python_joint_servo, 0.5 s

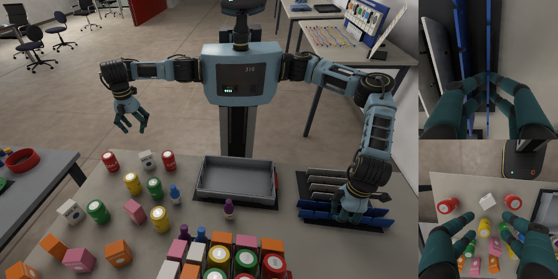R joints 110 97 -87 124 101 -110 -61, 331 -399 230, 0 0 -100, 0 100 0, 45, tips 19 -30 131, 19 31 131, -19 31 131, -19 -31 131. L joints 91 49 -105 75 -85 76 21, 551 321 45, 0 0 -100, 100 -8 0, 0, tips 19 7 130, 19 -7 130, -19 -7 131, -19 7 130. Torso joints 674. Base. Camera 937 -33 703, -75 -11 -66, -9 99 -6
right.servo_j([1.917, 1.686, -1.518, 2.159, 1.765, -1.921, -1.065])
right.gripper.move(0.045)
right.move_thumb(0.019, -0.030, 0.131)
right.move_index(0.019, 0.031, 0.131)
right.move_middle(-0.019, 0.031, 0.131)
right.move_ring(-0.019, -0.031, 0.131)
left.servo_j([1.588, 0.854, -1.840, 1.315, -1.491, 1.321, 0.365])
left.gripper.move(0.000)
left.move_thumb(0.019, 0.007, 0.130)
left.move_index(0.019, -0.007, 0.130)
left.move_middle(-0.019, -0.007, 0.131)
left.move_ring(-0.019, 0.007, 0.130)
torso.move(0.674)
base.move(0.000, 0.000, 0.000)

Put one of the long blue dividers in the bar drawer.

right.servo_j([1.917, 1.687, -1.518, 2.159, 1.765, -1.921, -1.065])
left.servo_j([1.686, 0.868, -1.804, 1.430, -1.475, 1.437, 0.463])
left.move_thumb(0.019, -0.013, 0.118)
left.move_index(0.019, 0.023, 0.109)
left.move_middle(-0.019, 0.024, 0.109)
left.move_ring(-0.019, -0.024, 0.109)
